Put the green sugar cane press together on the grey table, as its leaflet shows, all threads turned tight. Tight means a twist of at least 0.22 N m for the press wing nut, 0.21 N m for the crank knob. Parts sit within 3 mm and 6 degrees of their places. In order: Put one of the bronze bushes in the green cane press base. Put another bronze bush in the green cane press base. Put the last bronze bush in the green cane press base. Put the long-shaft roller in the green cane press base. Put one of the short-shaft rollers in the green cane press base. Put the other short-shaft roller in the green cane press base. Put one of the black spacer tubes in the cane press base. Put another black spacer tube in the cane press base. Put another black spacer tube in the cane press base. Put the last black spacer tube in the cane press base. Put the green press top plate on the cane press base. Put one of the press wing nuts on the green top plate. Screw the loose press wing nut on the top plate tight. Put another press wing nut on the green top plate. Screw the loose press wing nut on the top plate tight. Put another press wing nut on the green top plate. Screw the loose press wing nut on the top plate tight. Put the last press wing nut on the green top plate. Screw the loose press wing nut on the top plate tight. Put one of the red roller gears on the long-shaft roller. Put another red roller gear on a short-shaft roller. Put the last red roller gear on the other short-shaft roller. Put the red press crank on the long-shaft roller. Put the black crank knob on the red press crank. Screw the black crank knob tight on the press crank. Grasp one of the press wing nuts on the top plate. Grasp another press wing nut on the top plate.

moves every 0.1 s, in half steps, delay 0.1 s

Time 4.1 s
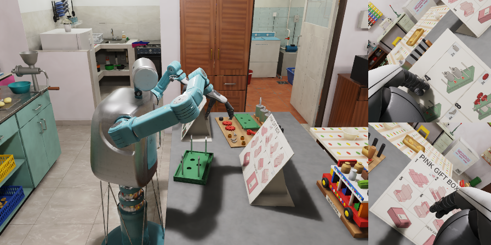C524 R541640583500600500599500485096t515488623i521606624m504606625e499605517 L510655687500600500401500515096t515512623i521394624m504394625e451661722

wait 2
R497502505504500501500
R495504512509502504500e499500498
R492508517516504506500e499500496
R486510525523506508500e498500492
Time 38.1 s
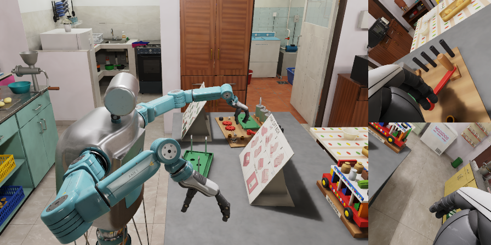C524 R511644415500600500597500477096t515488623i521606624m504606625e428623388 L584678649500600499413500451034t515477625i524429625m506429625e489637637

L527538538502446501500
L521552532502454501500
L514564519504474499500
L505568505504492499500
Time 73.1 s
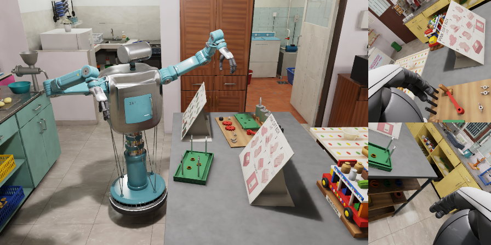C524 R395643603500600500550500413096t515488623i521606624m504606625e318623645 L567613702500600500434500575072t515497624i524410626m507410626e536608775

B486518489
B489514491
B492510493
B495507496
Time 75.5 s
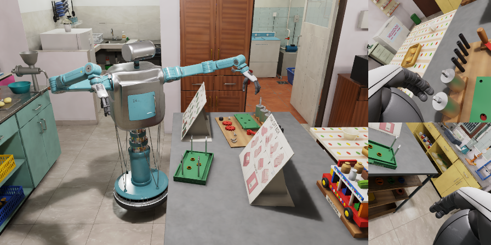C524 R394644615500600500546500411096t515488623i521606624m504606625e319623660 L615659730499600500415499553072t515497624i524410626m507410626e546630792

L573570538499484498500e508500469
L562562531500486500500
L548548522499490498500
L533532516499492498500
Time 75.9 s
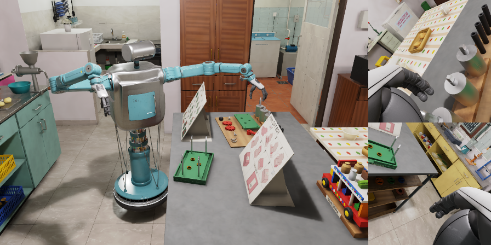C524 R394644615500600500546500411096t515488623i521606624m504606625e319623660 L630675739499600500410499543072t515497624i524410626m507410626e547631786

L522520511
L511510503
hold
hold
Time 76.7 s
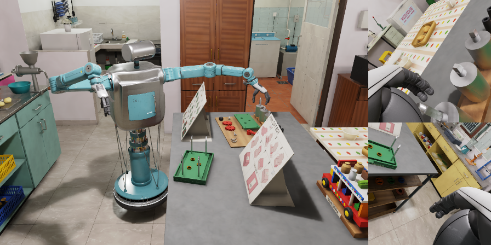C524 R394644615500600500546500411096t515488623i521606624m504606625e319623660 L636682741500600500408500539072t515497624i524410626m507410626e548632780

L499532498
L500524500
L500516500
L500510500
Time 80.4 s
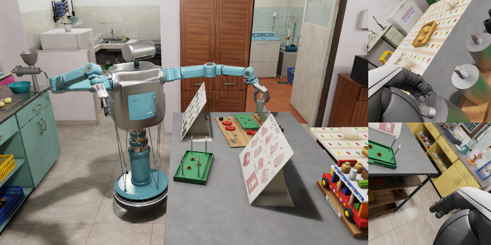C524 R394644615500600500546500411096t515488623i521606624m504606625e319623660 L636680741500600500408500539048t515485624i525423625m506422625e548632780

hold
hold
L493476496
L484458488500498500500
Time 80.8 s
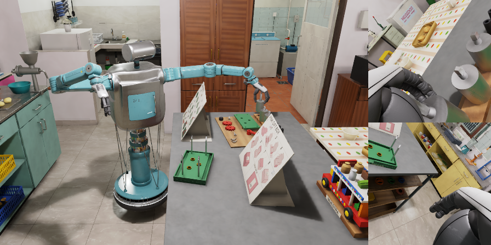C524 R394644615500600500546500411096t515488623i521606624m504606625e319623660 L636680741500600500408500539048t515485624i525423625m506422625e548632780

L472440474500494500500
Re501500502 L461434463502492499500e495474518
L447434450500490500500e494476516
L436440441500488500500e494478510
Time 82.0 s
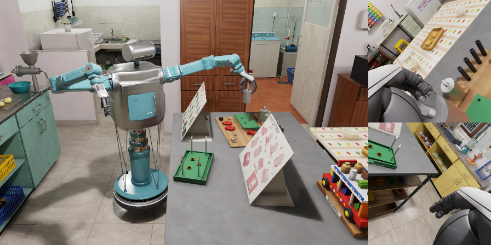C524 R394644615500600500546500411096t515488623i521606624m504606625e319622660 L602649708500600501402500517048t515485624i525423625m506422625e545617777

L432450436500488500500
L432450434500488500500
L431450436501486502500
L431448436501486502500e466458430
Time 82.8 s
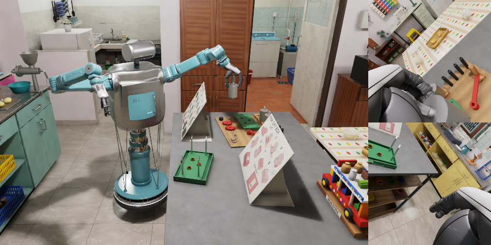C524 R394644615500600500546500411096t515488623i521606624m504606625e319622660 L573630680499600501400499498048t516485624i524422626m506422625e534601749

L441458446500488500500t501467491i498518496m500517496e441480429
L450466456500490500500
L464480468
L476494482500496500500
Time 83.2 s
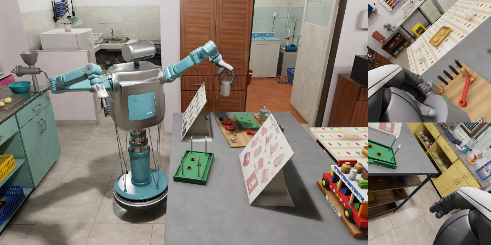C524 R394644614500600500546500411096t515488623i521606624m504606625e319622660 L560623668499600501401499490048t516485624i524422625m506422626e523597733

L490498492
hold
hold
hold
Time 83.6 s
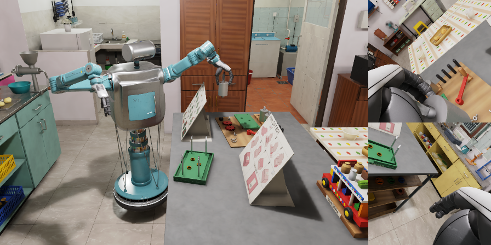C524 R394644614500600500546500411096t515488623i521606624m504606625e319622660 L557623665499600501401499488048t515485624i524423625m506422626e520597730

hold
hold
L499494504
hold
hold
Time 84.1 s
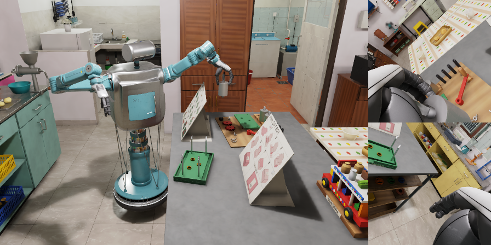C524 R394644614500600500546500411096t515488623i521606624m504606625e319622660 L557623665499600501401499488048t515485624i524423625m506422626e520597730

hold
B501499500
B505494496
B512485489
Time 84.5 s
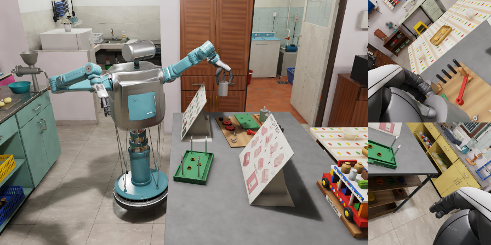C524 R394644614500600500546500411096t515488623i521606624m504606625e319622660 L557623665499600501401499488048t515485624i524423625m506422626e520597730

B521475481
B528466475
B533459471
B536455468
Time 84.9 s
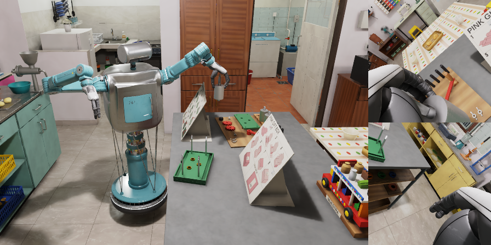C524 R381644604500600500541500409096t515488623i521606624m504606625e308622653 L547623645499600501400499493048t515485624i524423625m506422626e513597712

B537453466
B536455467
B534459470
B529465474
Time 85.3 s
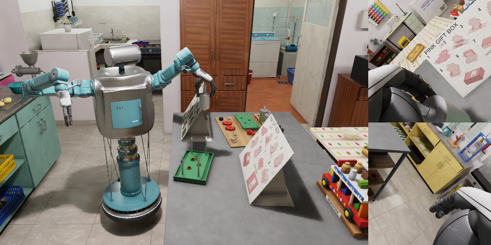C524 R353644583500600500532500405096t515488623i521606624m504606625e286622640 L522623608499600501400499504048t515485624i524423625m506422626e496597678

B522473480
B514483487
B506493495
hold
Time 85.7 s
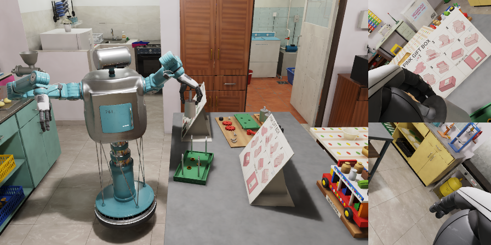C524 R335644572500600500525500403096t515488623i521606624m504606625e272622634 L505623585499600502401499510048t515485624i524423625m506422626e484597658

hold
hold
hold
hold
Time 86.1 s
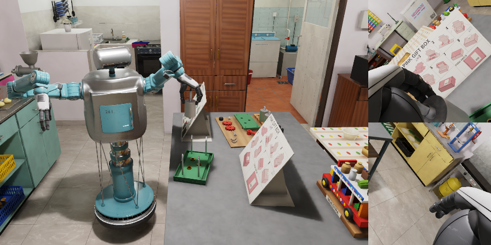C524 R336644573500600500525500403096t515488623i521606624m504606625e272622634 L506623586499600501401499510048t515485624i524423625m506422626e484597658

hold
hold
hold
L501512498500498500500
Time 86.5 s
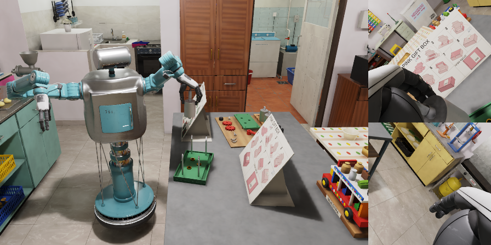C524 R335644572500600500525500403096t515488623i521606624m504606625e272622633 L506623586499600501401499510048t515485624i524423625m506422626e484597658

L507532496
L514556492500496500500
L517572487500494500500
L520586484500492500500
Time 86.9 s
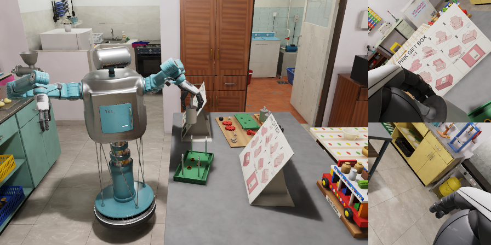C524 R335644572500600500525500403096t515488623i521606624m504606625e272622633 L508633584499600501400499508048t515485624i524423625m506422626e487601657

L520592484500492500500e516540489
L523596485500492500500e514542490
L523594485498492501500e511544487
L523594485498492499500e508548483
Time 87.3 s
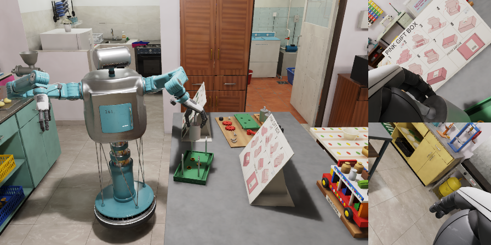C524 R335644572500600500525500403096t515488623i521606624m504606625e272622633 L513654581498600501400498502048t515485624i524423625m506422626e491610654

L519592486499494498500e501546481
L514582490500496500500e500542485
L509564493500496500500e497534488
L503544497e498524492
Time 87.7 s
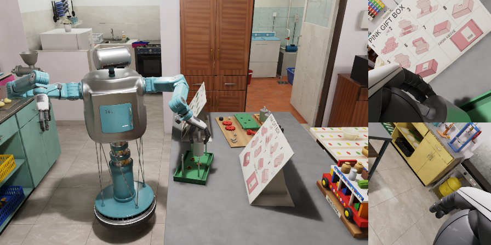C524 R335644572500600500525500403096t515488623i521606624m504606625e272622633 L517675578499600501400499497048t515485624i524423625m506422626e492620651

L499526498e499512498
L498506501
L499496502
hold
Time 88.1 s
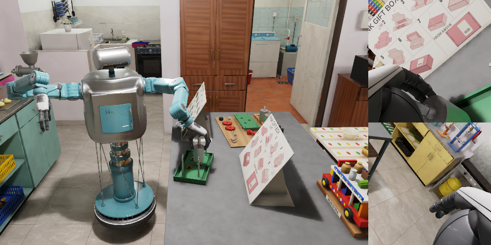C524 R335644572500600500525500403096t515488623i521606624m504606625e272623633 L517681577499600501400499497048t515485624i524423625m506422626e492624649

hold
hold
L501496502
L502502501501500498500
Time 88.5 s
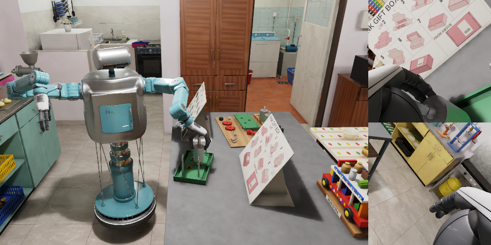C524 R335644572500600500525500403096t515488623i521606624m504606625e272623633 L517681577499600501400499497048t515485624i524423625m506422626e492624650

L502504499
L500504500
L498500501
L499498502
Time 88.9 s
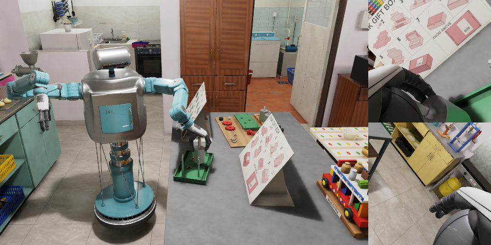C524 R335644572500600500525500403096t515488623i521606624m504606625e272623633 L518683577500600502400500497048t515485624i524423625m506422626e491626649

L499498502
L498498501
L500498500
L500500500
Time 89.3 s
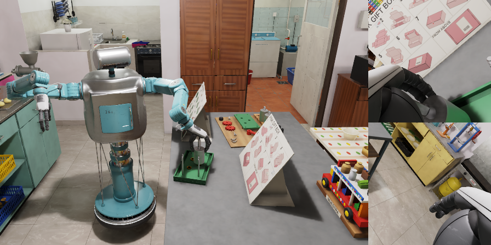C524 R335644572500600500525500403096t515488623i521606624m504606625e272623633 L518684577500600502400500497048t515485624i524423625m506422626e491626649

L499504502
L499504502
L498504501
L500502500
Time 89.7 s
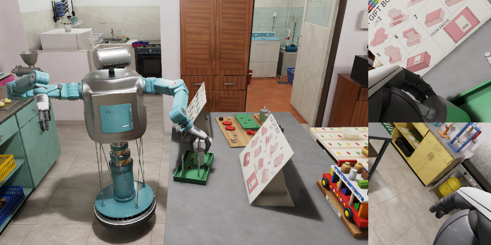C524 R335644572500600500525500403096t515488623i521606624m504606625e272623633 L518686578500600502400500497048t515485624i524423625m506422626e492627649

L500498500
hold
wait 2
L498494501502498499500
L496500501t502474494i498514497m500513496
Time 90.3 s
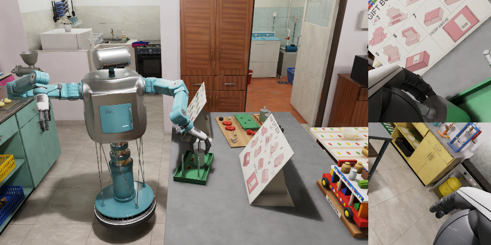C524 R335644572500600500525500403096t515488623i521606624m504606625e272623633 L518687577500600502400500496048t515485624i524423625m506422626e491628649

L496500501502500499500t500491499i499505499m500505499
Lt500501500i500499500m500499500
L498498501t500501500i500498500
Lt500501500i500498500m500498500
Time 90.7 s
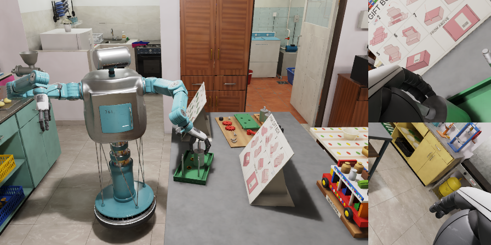C524 R335644572500600500525500403096t515488623i521606624m504606625e272623633 L518688577500600503400500496051t515487625i524421625m506421626e491628648

Lt500501500i500498500m500498500
Lt500506500i500495500m500495500
Lt500510499i500489500m500490499
Lt500507500i500492500m500492499
Li500497500m500496499
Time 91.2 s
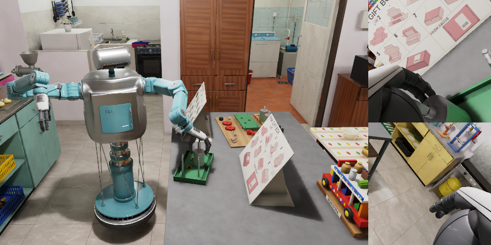C524 R335644572500600500525500403096t515488623i521606624m504606625e272623633 L517687578500600503400500496062t515492624i524415625m506415626e490628648

hold
Lt500499500m500501500
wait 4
L502500499
hold
hold
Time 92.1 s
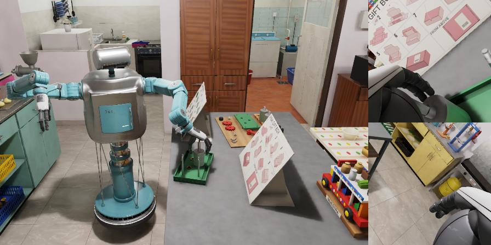C524 R335644572500600500525500403096t515488623i521606624m504606625e272623633 L517687578500600503400500496068t515495624i524412625m506412625e490628648

hold
R500484500 L500482500
R500466500 L498462501499502498500
R499446502 L489440499499506498500
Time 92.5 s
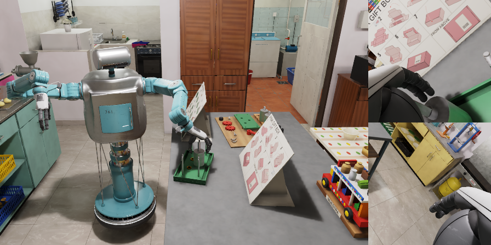C524 R335641572500600500525500403096t515488623i521606624m504606625e272622633 L517685577500600503400500496068t515495624i524412625m506412625e490628648

R499432502 L477424498500512500500
R498418501 L457414495501524502500e503446518
R498412501 L438416494500536500500t500502500i500498500m500498500e502440522
R499420502 L419434491500548500500
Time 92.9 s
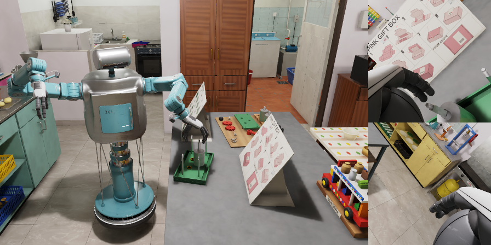C524 R335626573500600500525500403096t515488623i521606624m504606625e276617631 L511669577501600503401501510068t515495624i524412625m506412625e491619651

R499436502 L406454491500554500500
R498456501 L402470490501556502500
R498472501 L401470488499558502500e499474511
L401470488499558502500
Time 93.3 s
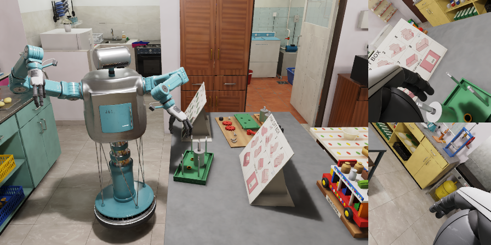C524 R335613573500600500525500403096t515488623i521606624m504606625e281610630 L490659574502600502413501549072t515496624i524410625m506410625e492611655

R500496500 L402470490501556502500
L402470490501556502500
L401470488501558502500
L401470488499558502500e481488491
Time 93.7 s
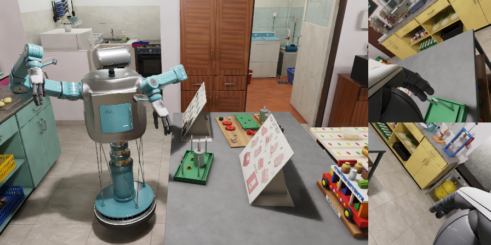C524 R335612573500600500525500403096t515488623i521606624m504606625e281609629 L469652572502600501441501581072t515496624i524410625m506410625e491607656

L402470490499556502500
L402470490501556502500
L402472490501558502500
L403472487501558502500
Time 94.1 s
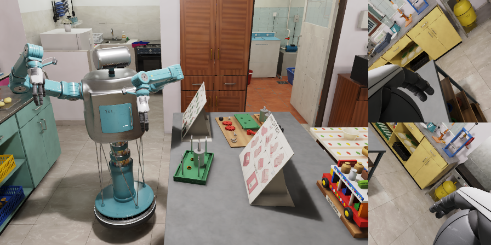C524 R335612573500600500525500403096t515488623i521606624m504606625e281609629 L447646569502600500480500598072t515496624i524410625m506410625e486606653

L404470489500556500500e461502478
L404470489500556500500e452500476
L408472490501554502500
L423478490501546502500
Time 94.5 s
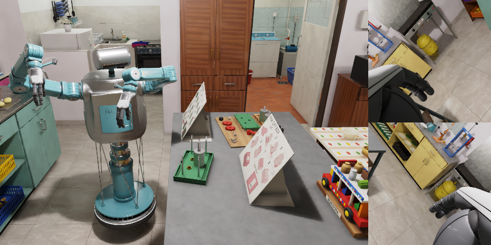C524 R335612573500600500525500403096t515488623i521606624m504606625e281609629 L426639567501600500523500597072t515496624i524410625m506410625e477606648

L438482492501538502500
L457488495500526500500
L474492497498516501500
L487496499
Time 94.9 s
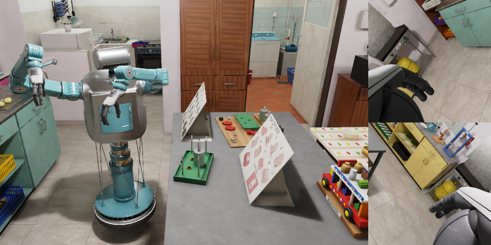C524 R335612573500600500525500403096t515488623i521606624m504606625e281609629 L414636566501600500546500589072t515496624i524410625m506410625e467608643

hold
L500500500500500500500
hold
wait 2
B497502500
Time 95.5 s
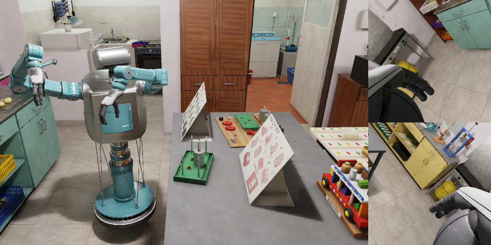C524 R335612573500600500525500403096t515488623i521606624m504606625e281609629 L413635566500600500548500588072t515496624i524410625m506410625e466608642

B491505501
B485509502
B479512502
B474515503
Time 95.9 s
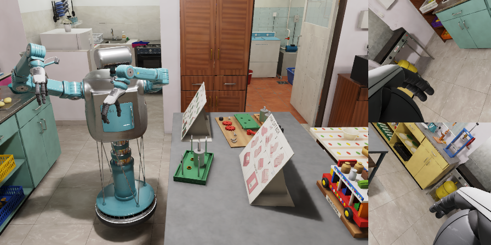C524 R336612578500600500526500403096t515488623i521606624m504606625e283609633 L415635571500600500547500588072t515496624i524410625m506410625e467608646

B468518503
B463522504
B459524504
B455526505
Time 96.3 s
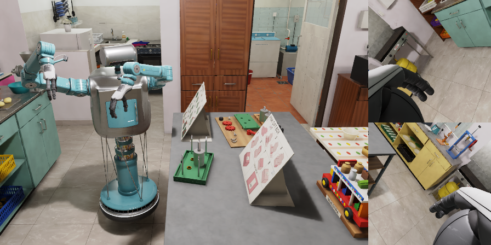C524 R343612594500600500527500404096t515488623i521606624m504606625e288609647 L421635588500600500546500589072t515496624i524410625m506410625e472608663

B451528505
B447531505
B445532506
B443533506
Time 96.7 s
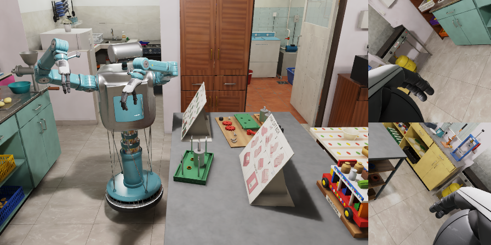C524 R351612619500600500528500404096t515488623i521606624m504606625e295609670 L430635614500600500545500589072t515496624i524410625m506410625e479608688

B441534506
L500500500 B439535506
B439535507
B440535507
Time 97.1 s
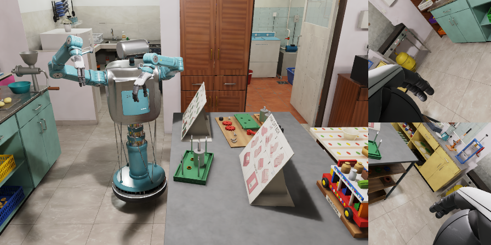C524 R361612648500600500530500405096t515488623i521606624m504606625e304609698 L440635645500600500543500590072t515496624i524410625m506410625e488608720

B440535506
B441534506
B444532506
B447531506
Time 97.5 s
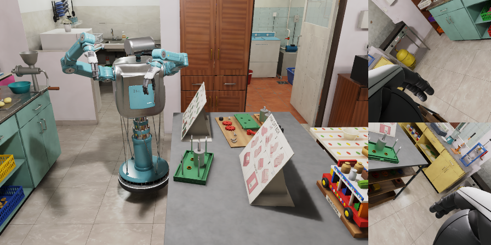C524 R371612678500600500532500405096t515488623i521606624m504606625e313609727 L450635676500600500541500591072t515496624i524410625m506410625e496608752

B449529505
B452527505
B457525504
B461523504
